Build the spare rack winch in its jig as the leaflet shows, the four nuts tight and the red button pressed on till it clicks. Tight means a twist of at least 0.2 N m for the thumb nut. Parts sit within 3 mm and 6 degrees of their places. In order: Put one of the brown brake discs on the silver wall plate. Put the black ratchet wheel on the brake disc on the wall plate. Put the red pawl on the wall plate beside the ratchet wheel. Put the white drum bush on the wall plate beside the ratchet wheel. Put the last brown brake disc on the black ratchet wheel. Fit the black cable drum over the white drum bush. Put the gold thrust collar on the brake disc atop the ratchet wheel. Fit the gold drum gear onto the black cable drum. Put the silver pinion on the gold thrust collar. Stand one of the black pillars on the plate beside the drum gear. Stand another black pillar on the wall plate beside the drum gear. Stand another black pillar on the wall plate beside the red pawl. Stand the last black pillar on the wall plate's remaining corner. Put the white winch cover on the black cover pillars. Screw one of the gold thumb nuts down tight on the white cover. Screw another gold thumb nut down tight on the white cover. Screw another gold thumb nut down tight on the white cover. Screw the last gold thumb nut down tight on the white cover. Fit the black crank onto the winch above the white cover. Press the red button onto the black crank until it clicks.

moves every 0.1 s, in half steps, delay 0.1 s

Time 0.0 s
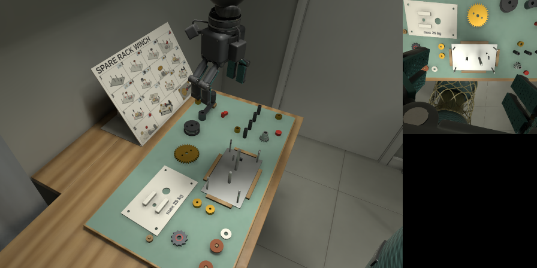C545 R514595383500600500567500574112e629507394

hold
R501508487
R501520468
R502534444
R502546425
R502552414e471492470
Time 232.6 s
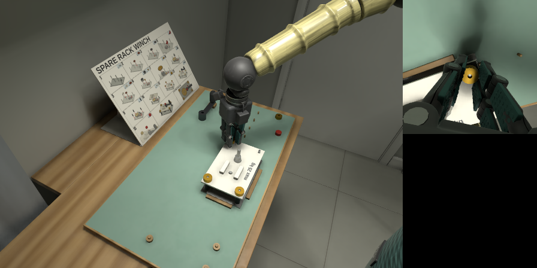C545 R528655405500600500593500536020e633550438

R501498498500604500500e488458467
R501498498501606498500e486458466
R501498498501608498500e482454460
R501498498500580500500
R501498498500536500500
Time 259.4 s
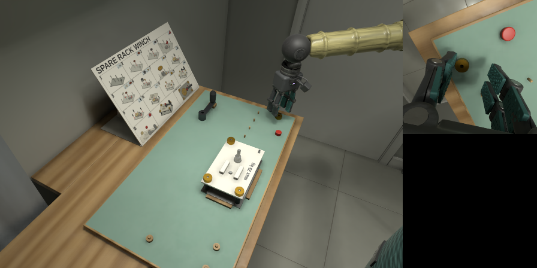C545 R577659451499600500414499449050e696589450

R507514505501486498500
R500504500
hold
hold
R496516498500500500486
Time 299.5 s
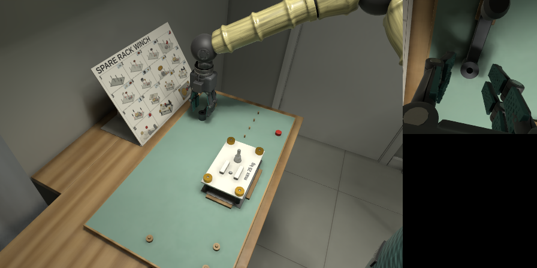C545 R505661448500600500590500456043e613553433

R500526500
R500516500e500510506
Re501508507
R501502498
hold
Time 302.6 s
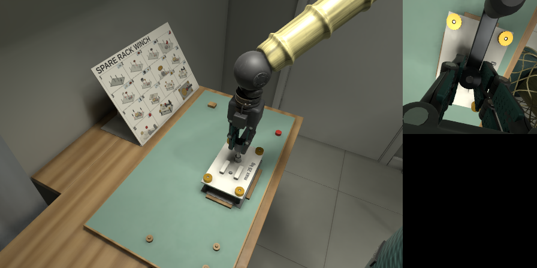C545 R532642386500600500590500456025e631521413

R501500498
R503502499
R502506501503498499500
R500508500
R500508500
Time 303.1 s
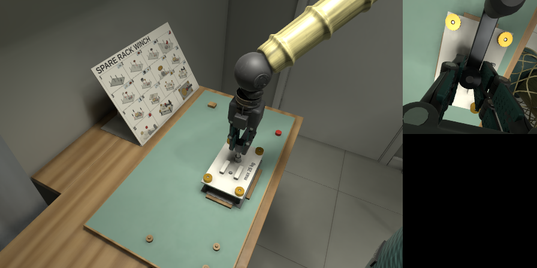C545 R533643386500600501590500457025e630521413

R500506500
R501506498
hold
hold
hold
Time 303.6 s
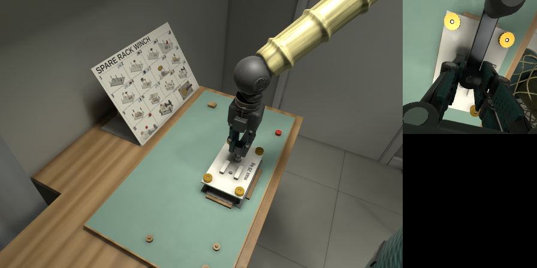C545 R533644386500600501590500457025e629522413

R500512500e493506506
R500524500e488510508
R500524500
R500518500
R500508500502500501500
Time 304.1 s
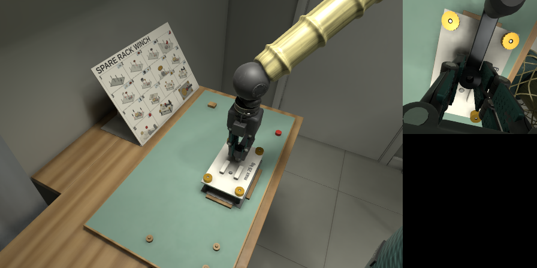C545 R533649386500600501590500457025e627523414

hold
hold
hold
R500502500
R500508500
R501510498
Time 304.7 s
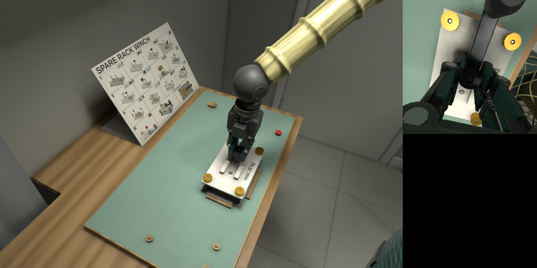C545 R532650386500600502590501457025e626523414

R501510498
R500508500
R500508500
hold
hold
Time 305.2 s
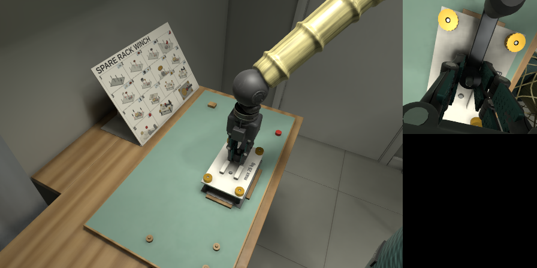C545 R533653386500600501590501457025e624524414

hold
R500500500500500500511
hold
hold
hold
hold
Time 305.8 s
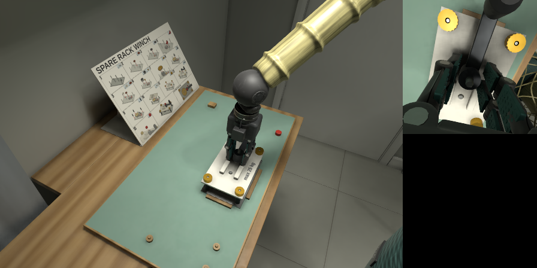C545 R533653386500600501590501457036e624524414

hold
R501478498e514498504
R500452500498500499500e529494504
R508428508e548488501
R517422516498500499504e562486502
R536436537e577494513
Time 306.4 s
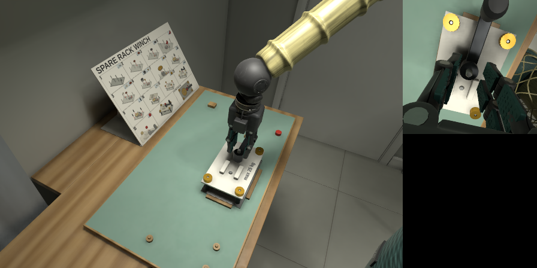C545 R533644386500600501590500457036e631522414

R557462559500500500504e588504524
R568484570e590514529
R571498574e586520528
R569506573501500498503e582524526
R568516570e576528526
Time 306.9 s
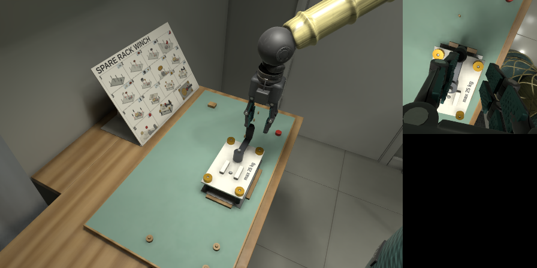C545 R548634402499600500590501457044e655524421

R565534567e563532525
R560554563e550536526
R553566555e538538527
R549572549501500498500e530538526
R546572546e525536524
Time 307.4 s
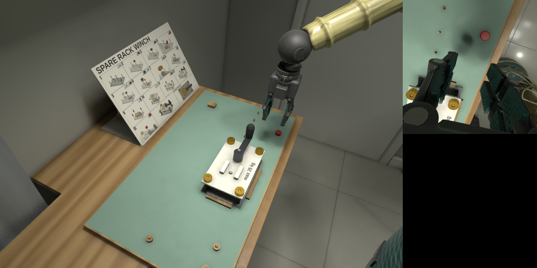C545 R565645420499600500590500457047e672534429

R541566541e521532522
R526552526e508522517
R512536512e498514510
R504520502
hold
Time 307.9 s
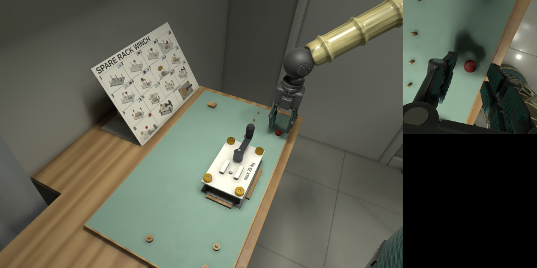C545 R574661429500600500590500457047e677542434

R500498500
hold
hold
hold
R499518497500500500486
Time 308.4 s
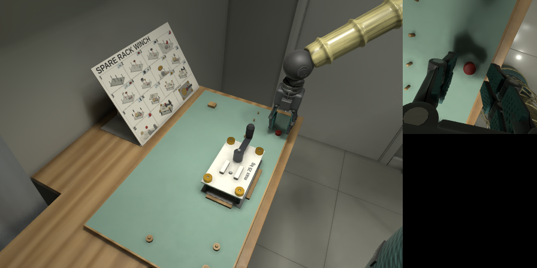C545 R574662429500600500590500457047e676542434

R500534496
R500534496e483510510
R499524497e490510509
R500512500e496506505
Re499502502
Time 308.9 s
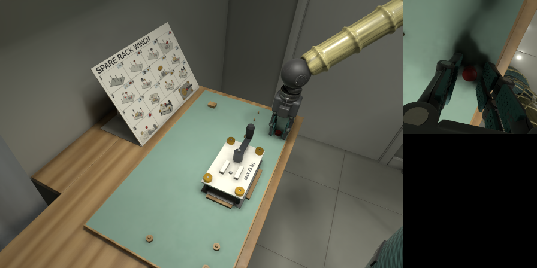C545 R574669429500600500590500457033e673544436

hold
R501500498500500500476
hold
hold
R498498499
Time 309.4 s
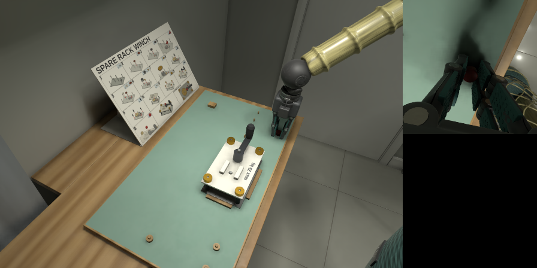C545 R574669429500600500590500457018e673544436

hold
hold
hold
R497476497
R492450492e515484485
R478430475e502474479
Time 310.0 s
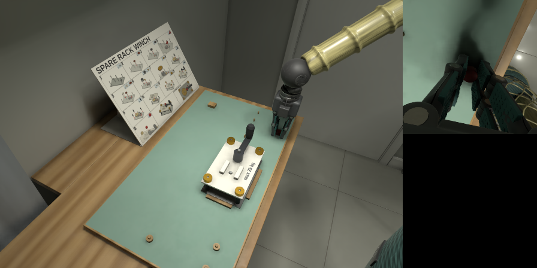C545 R573667429500600500590500457018e673543435

R461422459e484462476
R451418451e471456470
R449420446e467460471
R447422445e465462470
R444428444e459462469
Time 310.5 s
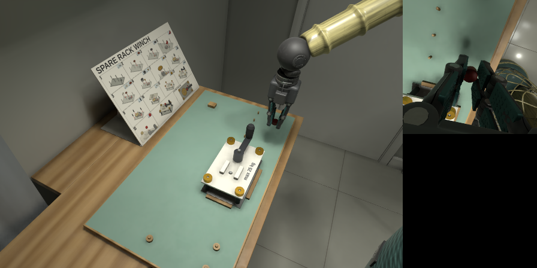C545 R563646418500600501590500457018e669533428

R436450436e443466471
R429470426e425468472
R425488425e414474472
R425504425499502502500e410480473
R432524430e408490476
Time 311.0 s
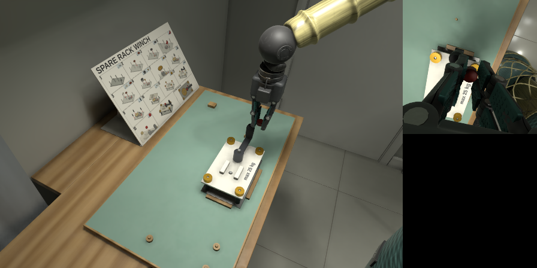C545 R548633402501600501590500457018e651523419

R443540441e414500483
R461544459e436506492
R480538481
R494522493
hold
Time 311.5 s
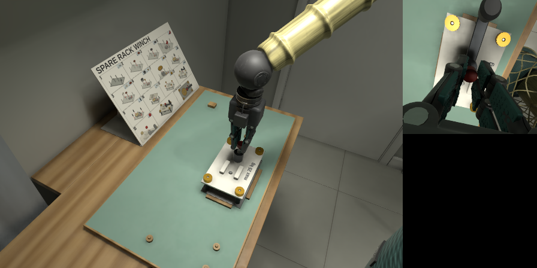C545 R533642386501600500590500456018e631522414

hold
hold
R500502500
R500506500499500502500
R501510498
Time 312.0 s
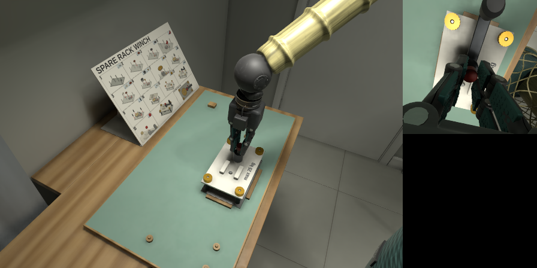C545 R533643386500600500590500456018e630522414

R500510500
R498510499
R498510499
R501510498
R501508498
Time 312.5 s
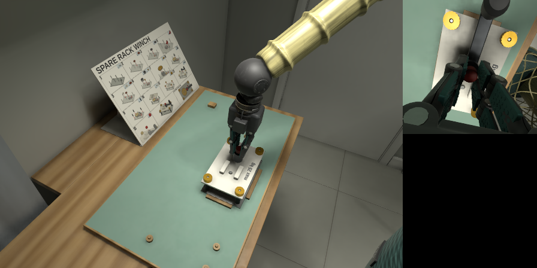C545 R532646386499600500590501456018e629523414

R501508498
R501512498
R500514500e496510509
R501512498e498512510
Re498506506
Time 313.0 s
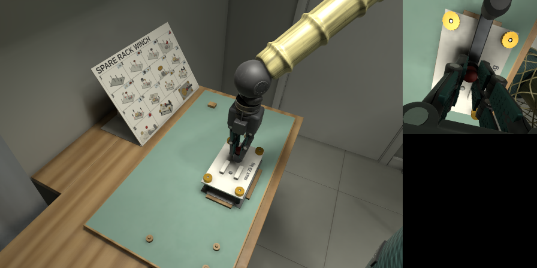C545 R532647386499600500590501456018e628523415

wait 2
R501508498
R501504498
R501498498
R501496498
R501494498
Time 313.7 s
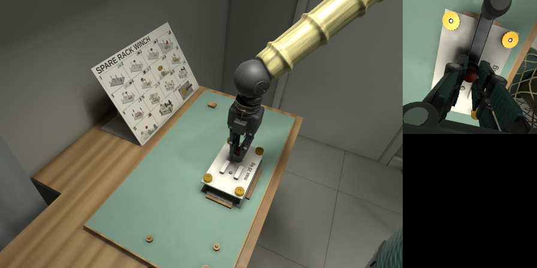C545 R532647386499600500590501456018e629524415

hold
hold
R501498498
hold
hold
hold
R500500500
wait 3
R501500498500500500510
R501500498500500500509
hold
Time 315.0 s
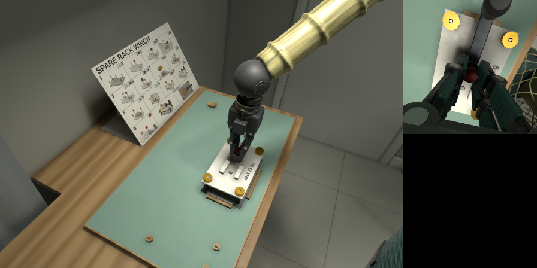C545 R532647386499600500590501456019e629523415

hold
hold
hold
R500472500500500500509
R502442501500500500527e530486495
R510418502501500498500e546482494
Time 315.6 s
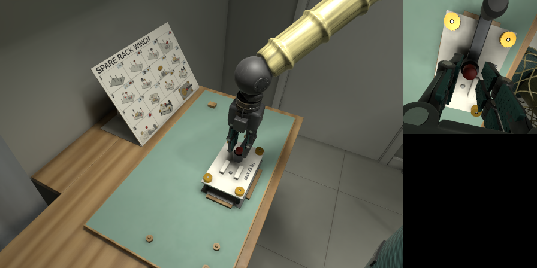C545 R533643386499600500590501456041e630523414

R520408509501500498522e560480493
R538410518e578484496
R556416528499500497527e591488501
R564426534e594496503
R560434532501500498515e588500503
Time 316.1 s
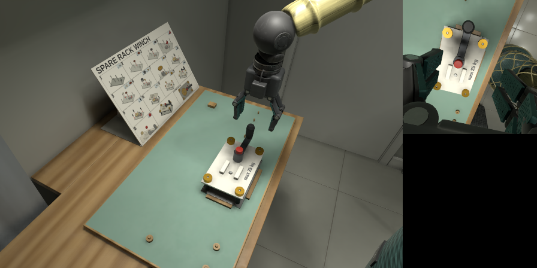C545 R542619391500600500590500456093e649518414

R548450525
R532466516
R514484508
hold
hold
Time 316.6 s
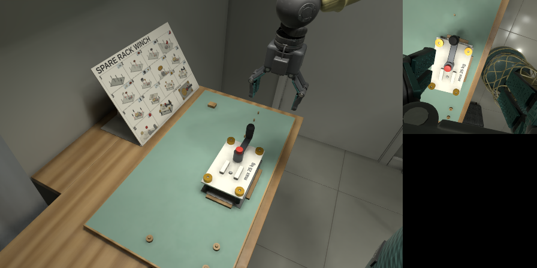C545 R552609396500600500590500456100e665518414

hold
R501500498
hold
hold
hold
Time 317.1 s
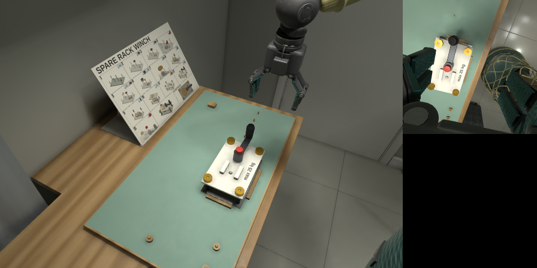C545 R552609396500600500590500456100e665518414

hold
hold
hold
hold
hold
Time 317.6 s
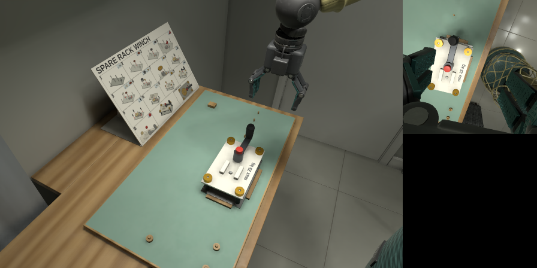C545 R552609396500600500590500456100e665518414

done
